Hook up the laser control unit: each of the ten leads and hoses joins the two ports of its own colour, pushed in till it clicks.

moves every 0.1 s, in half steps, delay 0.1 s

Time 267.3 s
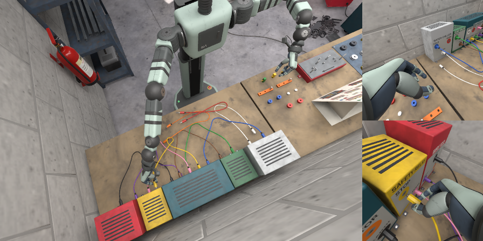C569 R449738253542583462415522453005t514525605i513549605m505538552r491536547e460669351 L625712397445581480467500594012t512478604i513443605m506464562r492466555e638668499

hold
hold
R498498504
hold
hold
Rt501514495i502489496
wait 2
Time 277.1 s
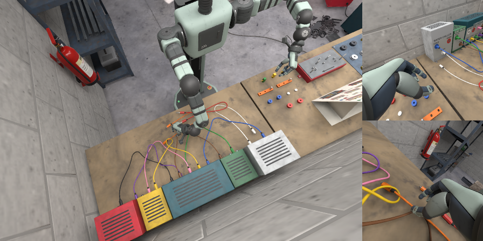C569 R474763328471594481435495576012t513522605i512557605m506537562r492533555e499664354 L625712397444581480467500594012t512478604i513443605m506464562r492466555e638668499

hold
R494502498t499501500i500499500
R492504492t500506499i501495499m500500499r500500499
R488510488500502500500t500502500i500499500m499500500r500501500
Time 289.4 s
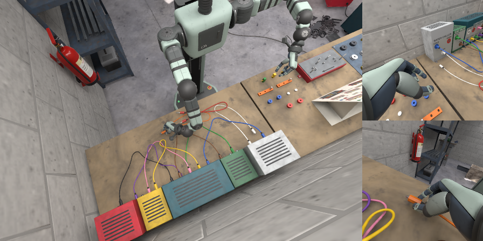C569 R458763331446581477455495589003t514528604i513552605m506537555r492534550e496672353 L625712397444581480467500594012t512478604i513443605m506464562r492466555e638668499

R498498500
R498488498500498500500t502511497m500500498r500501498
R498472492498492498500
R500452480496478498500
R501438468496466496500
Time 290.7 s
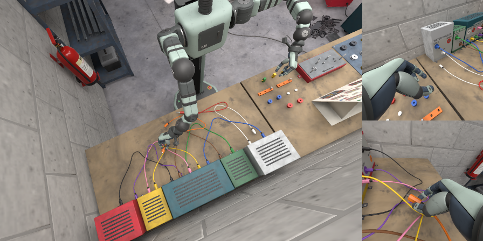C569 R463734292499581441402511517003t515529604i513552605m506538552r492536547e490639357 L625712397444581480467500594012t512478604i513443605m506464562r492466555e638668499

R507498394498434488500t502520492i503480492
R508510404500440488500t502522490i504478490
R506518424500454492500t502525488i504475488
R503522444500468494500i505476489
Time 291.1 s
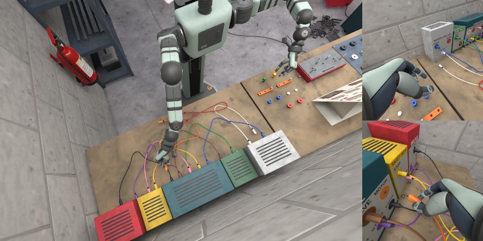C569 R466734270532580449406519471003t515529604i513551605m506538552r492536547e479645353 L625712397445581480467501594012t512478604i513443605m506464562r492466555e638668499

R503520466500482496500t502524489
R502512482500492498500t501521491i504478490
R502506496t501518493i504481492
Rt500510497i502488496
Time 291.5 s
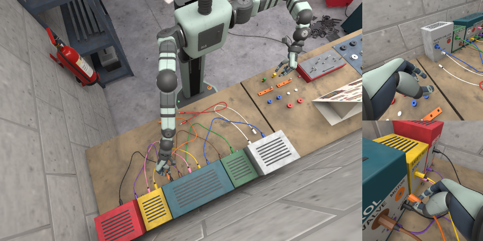C569 R467737263539579453411521460002t515530604i514552605m506538552r492536547e477651352 L625712397445581480467500594012t512478604i513443605m506464562r492466555e638668499

Rt500509497i499489496
Rt502510497i495488496
Rt503511496i499489496
hold
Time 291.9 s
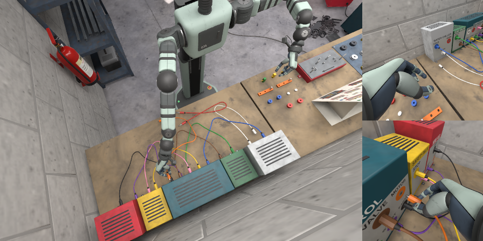C569 R467738264539579453411521460004t515528604i513551605m506538552r492536547e477651352 L625712397445581480467500594012t512478604i513443605m506464562r492466555e638668499

hold
hold
hold
R500498496504494500500
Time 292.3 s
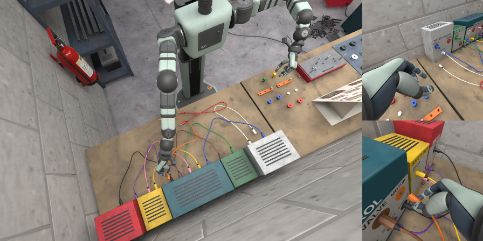C569 R467738264539579453411521460003t516528604i513551605m506538552r492536547e477651352 L625712397445581480467500594012t512478604i513443605m506464562r492466555e638668499

R502498492506486502500t499511497
R502498490506484504500
R502498492506486502500
R500498496504490500500
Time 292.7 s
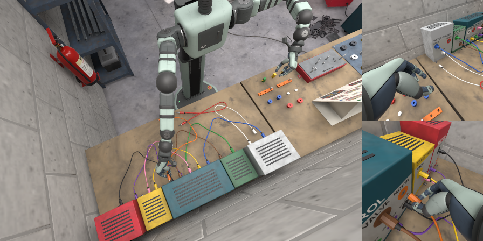C569 R468738262542582460414521453004t516528604i513551605m506538552r492536547e476653351 L625712397445581480467500594012t512478604i513443605m506464562r492466555e638668499

R498498500502496500500
hold
hold
hold
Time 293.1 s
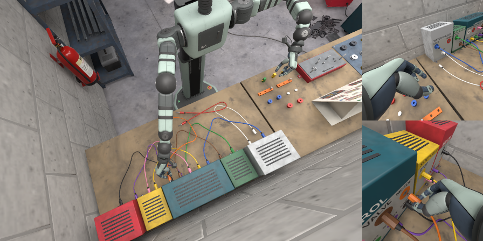C569 R468738262543582463416521451004t516528604i513551605m506538552r492536547e475653351 L625712397445581480467500594012t512478604i513443605m506464562r492466555e638668499

hold
R502498498
R504498494
R502498494
R502498496
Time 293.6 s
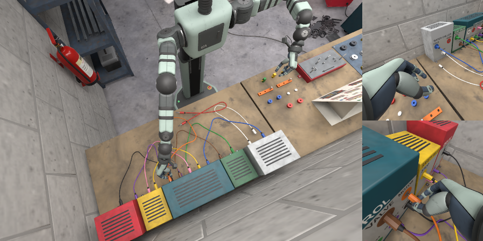C569 R469738260543582463415521451004t515528604i513551605m506538552r492536547e476654351 L625712397445581480467500594012t512478604i513443605m506464562r492466555e638668499

R502496494
R502494492t500512496i502488496
R506494492t501515494i503485494
R508494490t501518493i503483493
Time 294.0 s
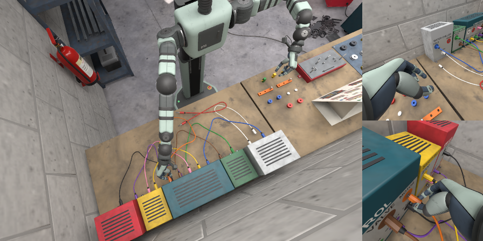C569 R469737259542583463415521451003t514528604i513551605m506538552r492536547e476655351 L625712397445581480467501594012t512478604i513443605m506464562r492466555e638668499

R510496492t503520491i504480491
Rt503522490i504478490
Rt504525489i505475488
Rt504524489
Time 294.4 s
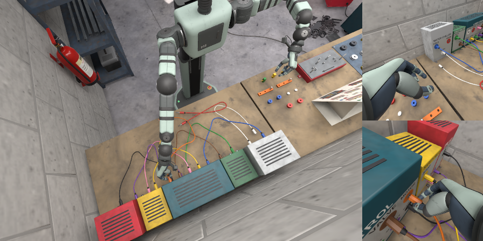C569 R469737259542583463415521452003t513529604i513551605m506538552r492536547e476656351 L625712397445581480467501595012t512478604i513443605m506464562r492466555e639668499

R508496494t505528486i506472485
R512494490t505531483i507469482
R518494486t505533482i507468481
R522492483
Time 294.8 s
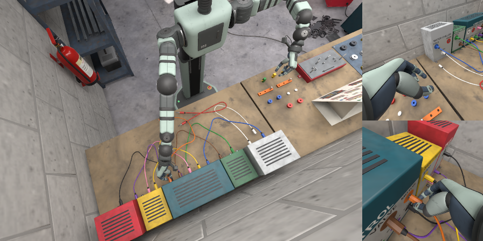C569 R470737259542583463415521452002t513530604i513551605m506538552r492536547e476657351 L624711397445581480467501594012t512478604i513443605m506464562r492466555e639668499

R526492481t506532482i507467481
R522494485
hold
Rt506532482
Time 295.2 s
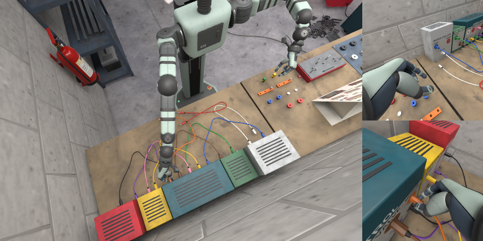C569 R470737257541583463415521453002t511531603i513552605m506538552r492536547e477658350 L624711397445581480467501595012t512478604i513443605m506464562r492466555e639668498

hold
Rt505525488i505473487
R516494490t503509497i502490497
R514496492t501500500i500499500
R510498496498498500500t502499500i500500499
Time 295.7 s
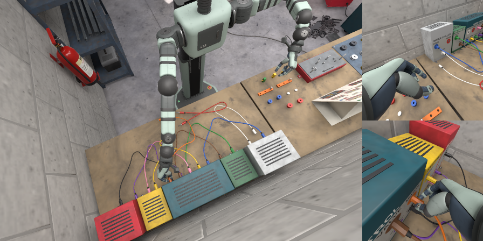C569 R471736256542583462415521452001t509531603i513553605m506538552r492536547e477659350 L624711397445581480467501594012t512478604i513443605m506464562r492466555e639668499

R502504504t500497501i500499500
R498502508502500500500t500497500i500499499
R494500512t500496500i501500500
R490494514t500496500i500501499
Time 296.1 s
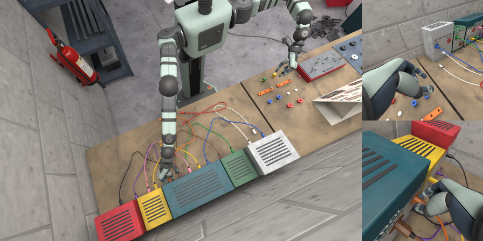C569 R472736256541583463415521452005t510529603i512557605m506538552r492536547e477658350 L625712397445581480467500594012t512478604i513443605m506464562r492466555e638668499

R490486516500504500500
R489478522500514502500t500498500i500501500
R493472528498524504500t501496501m500499504r500499504
R497474542496540506500t502496501i500499501m500500506e548462513
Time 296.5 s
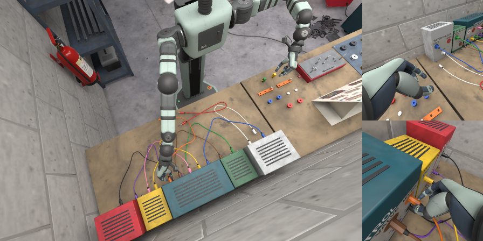C569 R469733260538583460411520458009t510526603i513558605m506538552r492536547e479651352 L625712397445581480467501594012t512478604i513443605m506464562r492466555e638668499

R503480556496554508500m499500506r500499504
R508486570496562512500i500499500m499500505r500499505
R514494582496568512500m500500502
R520502593496572514500m500500502r500499504
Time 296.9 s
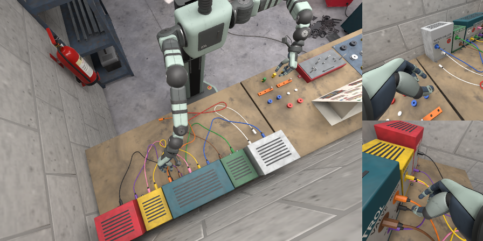C569 R469730272513583446401513496012t512522604i513557606m505537559r492534553e492645356 L625712397445581480467500594012t512478604i513443605m506464562r492466555e638668499

R524510599500572514500m500500502
R529516603502570512500
R531522605502568512500
R531526605504566512500m500500501
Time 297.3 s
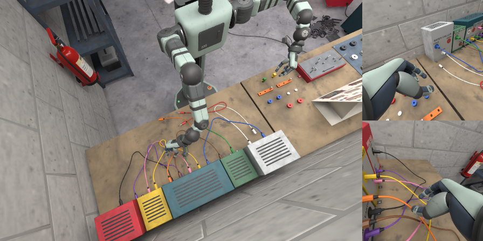C569 R474732293477582448411504546012t512522604i513557605m505537561r492534555e505652359 L625712397444581480467500594012t512478604i513443605m506464562r492466555e638668499

R533530607506562510500m500500501
R533534607504550506500
R533538605504538504500
R531542605504528504500
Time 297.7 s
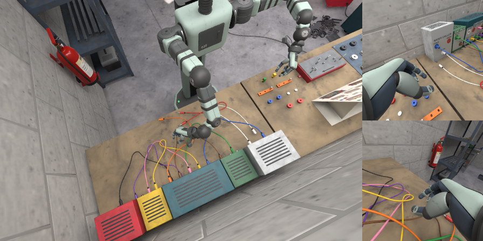C569 R481738316453581464437498578012t512522604i513557605m505537562r492534555e512659361 L625712397444581480467500594012t512478604i513443605m506464562r492466555e638668499

R530544601502516502500
R530546597
R528548591e506508502
R524552579
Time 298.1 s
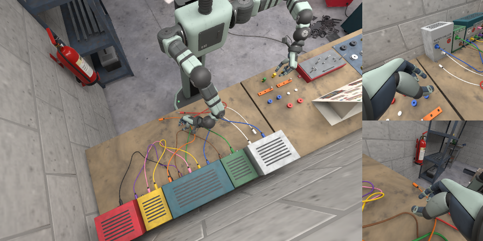C569 R487748338449580470445496583012t512522604i513557605m505537562r492534555e512659360 L625712397444581480467501594012t512478604i513443605m506464562r492466555e638668499

R520554569
R515550550
R509542534
R504530520
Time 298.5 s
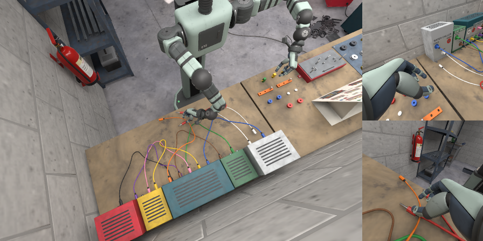C569 R492759351449580470445496583012t512522604i513557605m505537562r492534555e514666361 L625712397444581480467500594012t512478604i513443605m506464562r492466555e639668499

R500518510
hold
hold
hold
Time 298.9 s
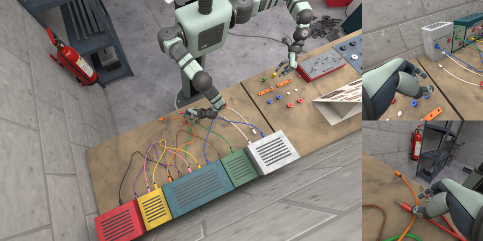C569 R492763353449581471445496583012t512522604i513557605m505537562r492534555e514669361 L625712397444581480467500594012t512478604i513443605m506464562r492466555e639668499

hold
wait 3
R496504496500502500500
R494512494
R492522492
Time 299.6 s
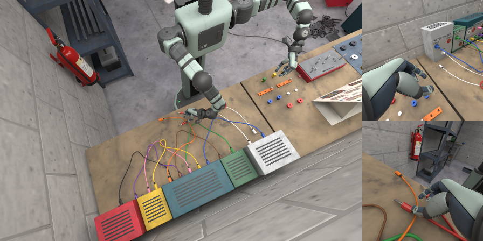C569 R492763352448581471446496584012t512522604i513557605m505537562r492534555e514670361 L625712397444581480467500594012t512478604i513443605m506464562r492466555e638668499

R490528490500502498500
R490528490
R492526494
R494518498500500500500
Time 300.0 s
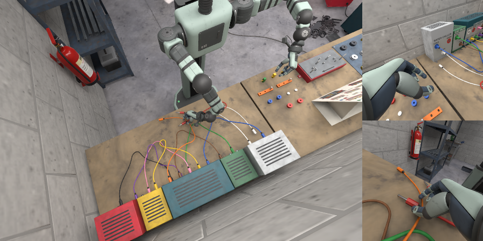C569 R491769350449581472447496585012t512522604i513557605m505537562r492534555e514676362 L625712397445581480467500594012t512478604i513443605m506464562r492466555e638668499

R494510500t501501500i500498500
R496506500t500504500i500495500
R496506500t500504500
R496508502i500495500
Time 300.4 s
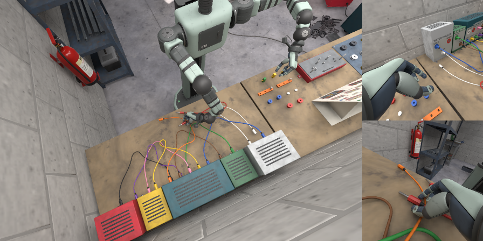C569 R491771349449581471447496585009t514524604i513554605m505537562r492534555e514677362 L625712397444581480467501594012t512478604i513443605m506464562r492466555e638668499

R494508502t499504500i501495500
R494500502i501494500
R494490500t498500500i500498500
R496474500t499511497i501489496m500500499r500500499
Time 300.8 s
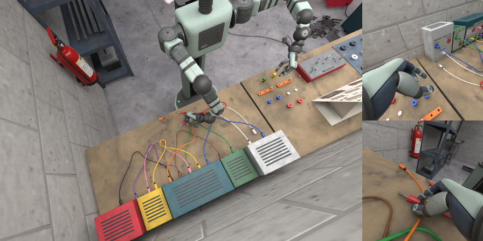C569 R490771349449581471447496584006t514525605i513551606m505537562r492534555e514677362 L625712397444581480467500594012t512478604i513443605m506464562r492466555e639668499

R498460502t501519493i503482492m500500497r500500497
R500462504t501513495i502489495
R500476504i502490496m500500497
R498488502m500500497r500500498
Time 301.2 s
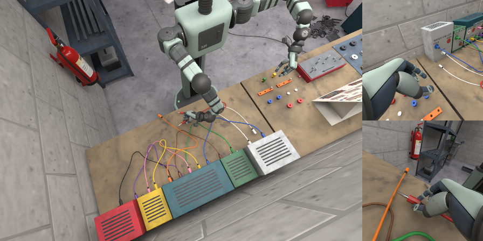C569 R490764349449581472447496585004t514526604i513549605m505537559r492534553e513670360 L625712397444581480467501594012t512478604i513443605m506464562r492466555e638668499

Rt502511497r500500498
Rm500500497r500500498
hold
Rm500500498r500500498
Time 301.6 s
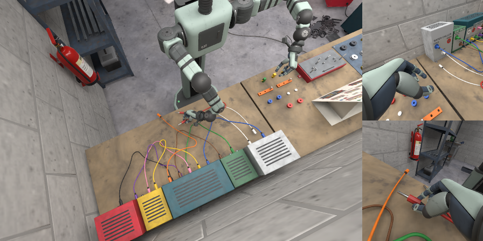C569 R490763349449581472447496585004t514526604i514550605m505537556r492534551e512670360 L625712397444581480467500594012t512478604i513443605m506464562r492466555e638668499

Rm500500498r500500498
R498498500
R502486500500498498500
R508472498498494498500m500501498r500501499
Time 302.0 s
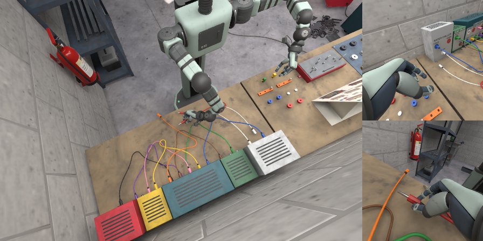C569 R491762349449581471446496584004t515526604i514550605m505537554r492534549e512668360 L625712397444581480467500594012t512478604i513443605m506464562r492466555e638668499

R522454493492482494500
R538440487488470488500
R556430481485458480500
R571430476483448476500r500501499
